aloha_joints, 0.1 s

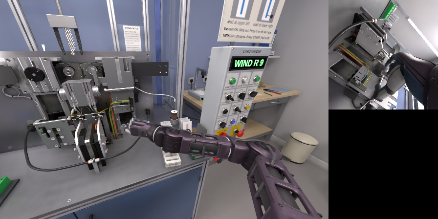R joints 78 52 -77 120 6 -31 -13, 585 -67 226, 100 -1 0, 1 100 0, 35, tips 13 6 94, 13 72 95, 5 36 63, -8 34 55, -18 33 50. Torso joints 622. Base. Head -20 26. Camera 138 -33 495, 85 -31 -44, -34 -94 0
[1.354, 0.909, -1.343, 2.096, 0.101, -0.543, -0.219, 0.44, 0.013, 0.006, 0.094, 0.013, 0.072, 0.095, 0.005, 0.036, 0.063, -0.008, 0.034, 0.055, -0.018, 0.033, 0.050, 0.622, 0.000, 0.000, 0.000, -0.350, 0.449]

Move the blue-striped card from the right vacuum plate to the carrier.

[1.337, 0.880, -1.342, 2.074, 0.085, -0.535, -0.220, 0.44, 0.013, 0.006, 0.094, 0.013, 0.072, 0.095, 0.005, 0.036, 0.063, -0.009, 0.034, 0.055, -0.018, 0.033, 0.050, 0.623, 0.000, 0.000, 0.000, -0.349, 0.449]
